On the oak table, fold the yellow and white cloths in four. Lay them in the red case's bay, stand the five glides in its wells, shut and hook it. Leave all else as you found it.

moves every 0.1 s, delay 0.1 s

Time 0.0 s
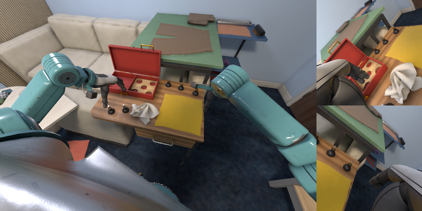C552 R559600336500600500550500586096t515488623i521606624m504606625e589569257 L453595338500600500450500414096t515512623i521394624m504394625e390581278 E530552

hold
R500496500e494504498 L500497500
R500488500e485507495 L500489500e499490500
R499480499e477504493 L500481499e498482500
R499477499e474499492 L500477499e498477500
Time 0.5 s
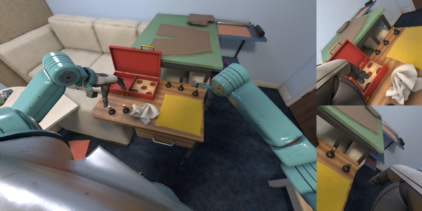C552 R560599337500600500550500586096t515488623i521606624m504606625e587573257 L453594339500600500450500414096t515512623i521394624m504394625e391582279 E530552

R500479500e474496492 L500478500e498476499
R501486500e475499494 L500484501e498481500
R500495500e478506496 Le499490500
Re486507498
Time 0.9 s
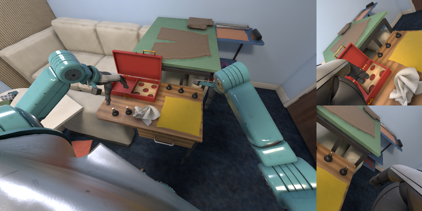C552 R561600340500600500550500586096t515488623i521606624m504606625e578580257 L455595341500600500449500414096t515512623i521394624m504394625e392581282 E530552

R500501501
hold
hold
hold
B502502502
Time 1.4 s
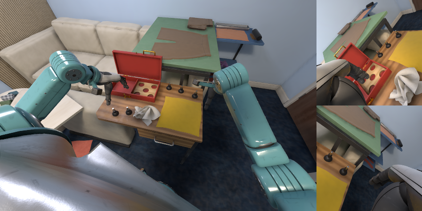C552 R561601340500600500550500586096t515488623i521606624m504606625e575582257 L455595342500600500450500414096t515512623i521394624m504394625e391581282 E530552

B508508510
B518518521
B528528531
B535536539
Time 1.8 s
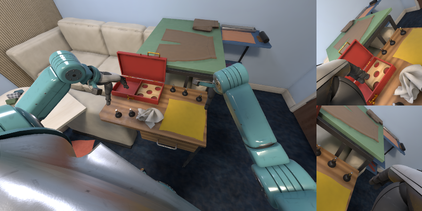C552 R561601340500600500550500586096t515488623i521606624m504606625e575582254 L455595342500600500450500414096t515512623i521394624m504394625e392581282 E530552

B539542545
B541544548
B540544548
B538540545
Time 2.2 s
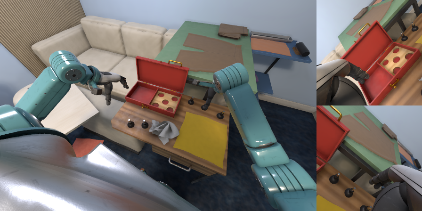C552 R561601340500600500550500586096t515488623i521606624m504606625e576582252 L455595341500600500450500414096t515512623i521394624m504394625e394581281 E530552

B533534539
B526527530
B516518520
B507507509
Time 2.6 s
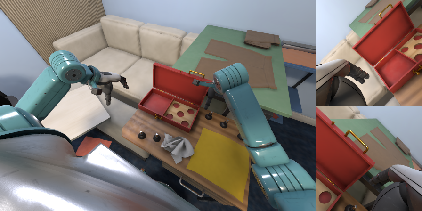C552 R561601340500600500551500586096t515488623i521606624m504606625e575582254 L455596341500600500450500414096t515512623i521394624m504394625e392581281 E530552

hold
hold
hold
hold
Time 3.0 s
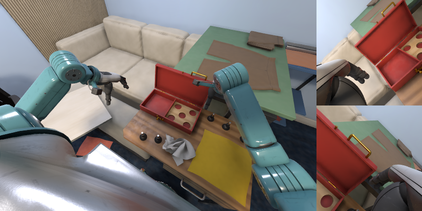C552 R561601340500600500550500586096t515488623i521606624m504606625e574582257 L455595342500600500450500414096t515512623i521394624m504394625e391581283 E530552

hold
hold
hold
hold
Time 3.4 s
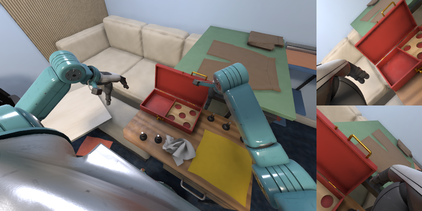C552 R561601340500600500550500586096t515488623i521606624m504606625e575582257 L455595342500600500450500414096t515512623i521394624m504394625e391581282 E530552

E493499
E470498
E438496
E411494
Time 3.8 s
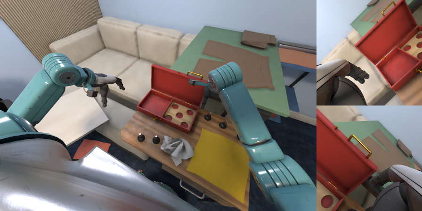C552 R554601344500600500545500590096t515488623i521606624m504606625e573582261 L448595338500600500455500410096t515512623i521394624m504394625e388581275 E527552

E400493
E412493
E441495
hold
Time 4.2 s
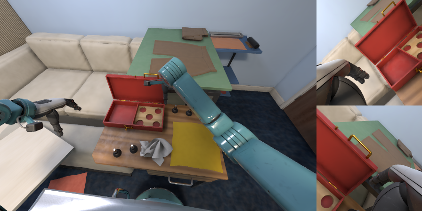C550 R506601355500600500507500600096t515488623i521606624m504606625e556582286 L411596309500600500493500400096t515512623i521394624m504394625e380582227 E504550

hold
hold
hold
hold
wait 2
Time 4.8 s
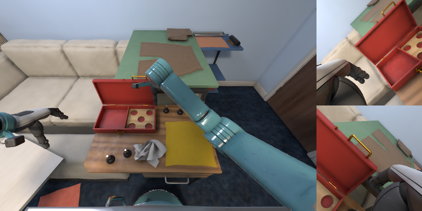C550 R498602355500600500500500600096t515488623i521606624m504606625e552583290 L406596302500600500500500400096t515512623i521394624m504394625e381582219 E500550

L500501500
L502505502499499499500
L504510504498497497500e504507503
L507515506498496495500e509513505
L510521507497496494500e513517507
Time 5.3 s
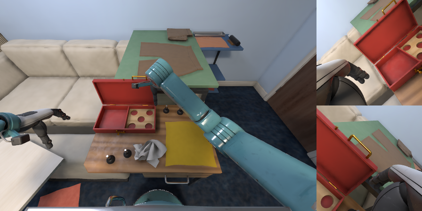C550 R498602355500600500500500600096t515488623i521606624m504606625e552583290 L407599303503600498503498400096t515512623i521394624m504394625e382583220 E500550

L515526510496495493500e515519510
L521531512495494492500e518520513
L529534514494495491500e521522515
L537536515494496491500e525524519
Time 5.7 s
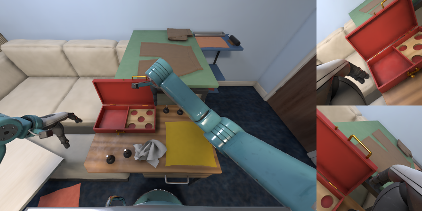C550 R498602355500600500500500600096t515488623i521606624m504606625e552583290 L414611308514599492510491401096t515512623i521394624m504394625e388590224 E500550

L545536516494497492500e528524522
L554535517494499494500
L562532517494501495500
L569528515495502497500e536517530
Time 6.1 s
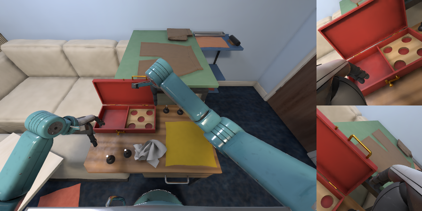C550 R498601355500600500500500600096t515488623i521606624m504606625e552583290 L435625314524596484511480403096t515512623i521394624m504394625e399600233 E500550

L574522513497504499500e536513532
L576516511499506501500e537509533
L577511509501507502500e538506533
L575506506503508504500e537502532
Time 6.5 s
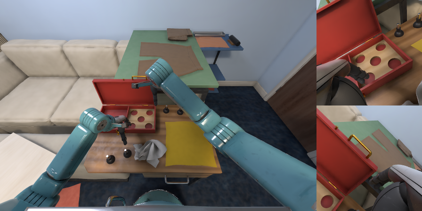C550 R498602355500600500500500600096t515488623i521606624m504606625e552583290 L466634319523595477505476403096t515512623i521394624m504394625e414606247 E500550

L571502503505509505500e536499530
L565498501507509506500e534496527
L558495500508509506500e531493525
L551494499509508506500e527492522
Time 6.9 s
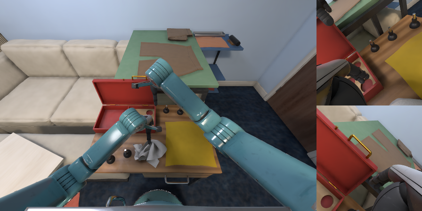C550 R498601355500600500500500600096t515488623i521606624m504606625e552583290 L494635321513598482494483402096t515512623i521394624m504394625e430605260 E500550

L543493498510507506500e524492519
L536493497509506505500e520493515
L528494498508505504500e516493512
L521495498506504503500e512494509
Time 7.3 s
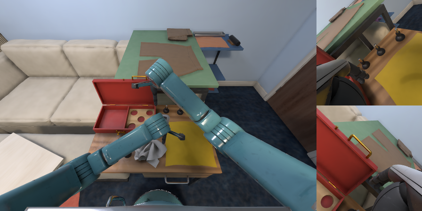C550 R498602355500600500500500600096t515488623i521606624m504606625e552583290 L511632320503600494486495401096t515512623i521394624m504394625e440602269 E500550

L513497499504503502500
L506498500
L502500500501501500500
hold
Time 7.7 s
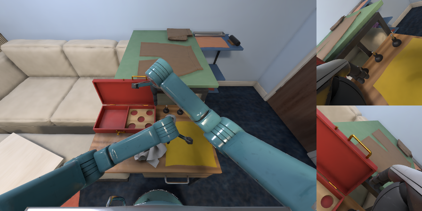C550 R498602355500600500500500600096t515488623i521606624m504606625e552583290 L515631320500600500482500402096t515512623i521394624m504394625e444600271 E500550

L500500499500500500500
hold
hold
Li499500500m500505500
Li497500500m500529496
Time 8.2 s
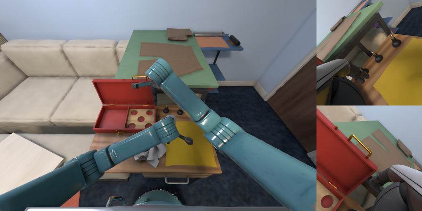C550 R498602355500600500500500600096t515488623i521606624m504606625e552583290 L516631320500600500482500402096t515512623i521394624m504394625e444600271 E500550

Li495500500m501554477
Li495500500m502554460
Lm502533454
Lm501512470
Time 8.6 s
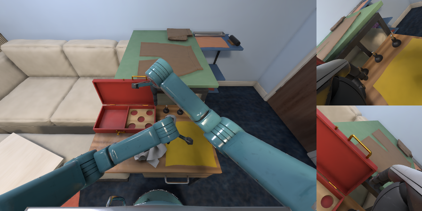C550 R498602355500600500500500600096t515488623i521606624m504606625e552583290 L516631320500600500482500402074t515512623i516395624m505451596e444600271 E500550

hold
Lm500501496
hold
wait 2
Ri499500500m500495500
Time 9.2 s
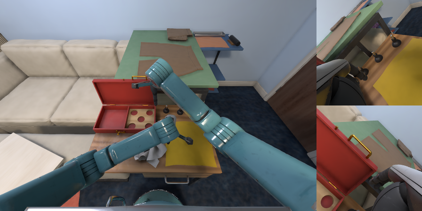C550 R498602355500600500500500600096t515488623i521606624m504606625e552583290 L516631320500600500482500402072t515512623i515395624m506457574e444600271 E500550

Ri497500500m500471496
Ri495500500m501446477
Ri495500500m502446460
Rm502467454
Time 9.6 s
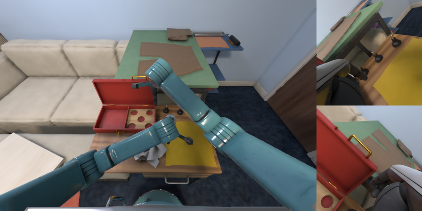C550 R498602355500600500500500600082t515488623i518605624m505565614e552583290 L516631320500600500482500402072t515512623i515395624m506457574e444600271 E500550

Rm501488469
Rm500499488
Rm500499496
hold
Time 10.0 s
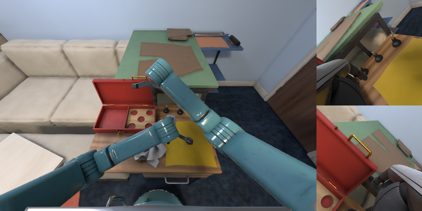C550 R498602355500600500500500600072t515488623i515605624m506544575e552583290 L516631320500600500482500402072t515512623i515395624m506457574e444600271 E500550

hold
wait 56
R514504498t500504501i500491502 L500504501t500496501i500509502
R530509496t500509502i500485502e529510495 L500509501t500491502i500515502
R545513494500499500500t500511501i500484501e542513491 L501513500t500489501i500516501
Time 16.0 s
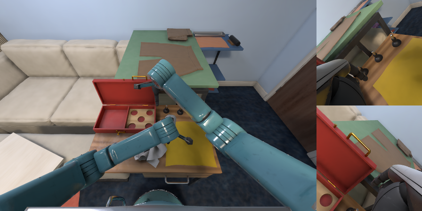C550 R502603354500600500500500600067t515490624i515601625m506543574e554583289 L516632320500600500482500402067t515510624i515399625m506457574e444600271 E500550

R551514494t500513500i500488500e546514486 L501515500t500487500i500512500
R554516493t500511500i500489500e546514482 L500516500t500489500i500511500
R555516493499499500500t500511500i500495500 L500516501t500489500i500505500
R555516493t500511500i500495500 L500516501t500489500i500505500
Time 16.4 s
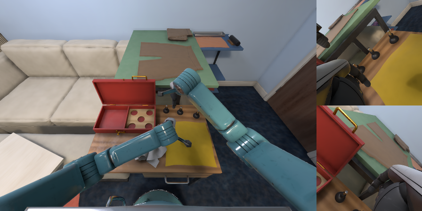C550 R523609352500600500499500600044t515504624i515584626m506543574e572589284 L516638320500600500482500402044t515496624i515416626m506457574e444601269 E500550

R555516492500499500500t500501500i500499500 L500516500t500499500i500501500
R553519489t500509500i500488499m500500499 L500515500t500491500i500512499m500500498
R550522485t499500500i500498500m500500501 L501512500t499500500i500502500m500499500
R543527478t500503500m500500501 L501509500t500497500m500500501
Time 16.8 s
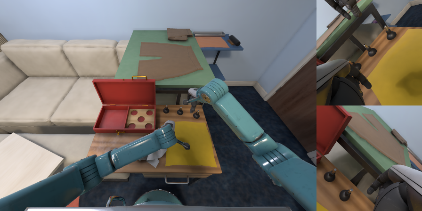C550 R545616348500600500497500600033t515512625i515577625m506543574e590592273 L516644321500600500482500402033t515488625i515423625m506456573e444603268 E500550

R537531472t500501500 L500505500t500499500m500500501
R531535467500501500500 L500502500
R528536465500502500500m500500499 L500501500
R526537464e525496457 L500501500
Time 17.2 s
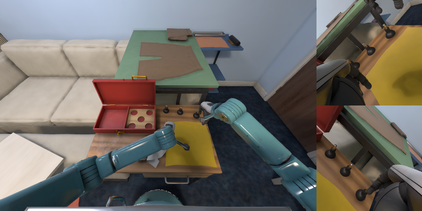C550 R560629336500600500498499600032t515514625i515579626m506543575e603594256 L516646321500600500482500402032t515486625i515421626m506456574e444603267 E500550

R525537465 L500502500
R522537469499501499500 L500506500
R518536474 L500511500
R512533484500501500500 L500516500
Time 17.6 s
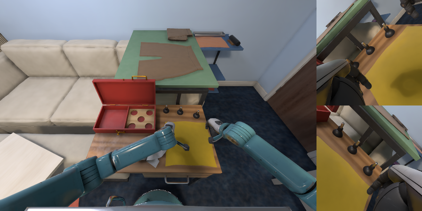C550 R570644322500600500499500600032t515514625i515579626m506543574e612592239 L516648321500600500482500402032t515486625i515421626m506456574e444603267 E500550

R506527492 L500518500e500500498
R502516497 L500513500
R500506499
hold
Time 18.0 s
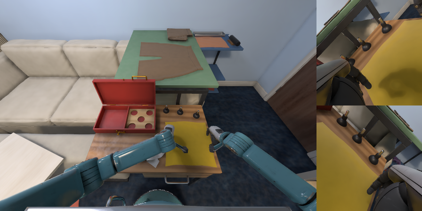C550 R572654319500600500500500600032t515514625i515579626m506543574e612593234 L516654321500600500482500402032t515486625i515421626m506456574e444603266 E500550

R500500500
hold
R500503500 L500503500
R500508500 L500508500500499500500
R500511500 L500511500
R500510500 L500510500
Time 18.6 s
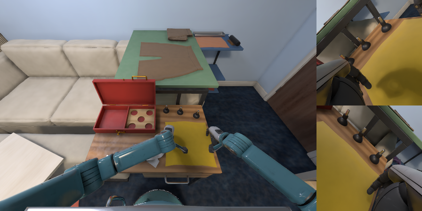C550 R572655319500600500500500600032t515514625i515579626m506543574e611594233 L516655321500600500482500402032t515486625i515421626m506456574e445604266 E500550

R500507500 L500506499
L501503499
L500502500
L500502500
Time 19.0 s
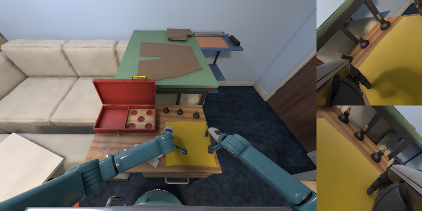C550 R572658319500600500500500600032t515514625i515579626m506543574e610595234 L516658321500600500483500401032t514485625i515420625m506456574e445604265 E500550

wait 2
R500502499499501500500
Ri499500500 L500503500i499501500
R500503500499500500500
Lt502500500
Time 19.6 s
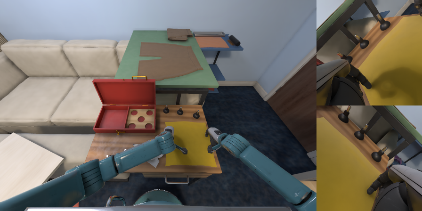C550 R572658319500600499501501600032t515515625i515580625m506543574e610595234 L516658321500600500483500401032t514486625i515421625m506456574e445604265 E500550

Rt501500500
Rt501500499
hold
Rt500505500i500495500 Lt501495500i501505500
hold
Li501506500
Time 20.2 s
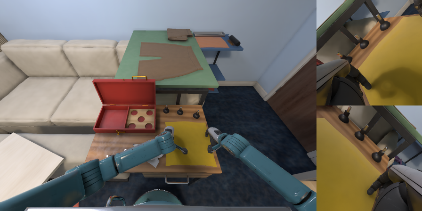C550 R572658319500600500500500600030t515516624i515578625m506543574e610595234 L516658321500600500483500402031t515485625i515422625m506456574e446604265 E500550

Rt500504500i501494500 Lt500495500i500506500
Rt500504500i501494500
Rt500504500 Lt500495500i500505500
Rt500504500i500494500 Lt500495500i500506500
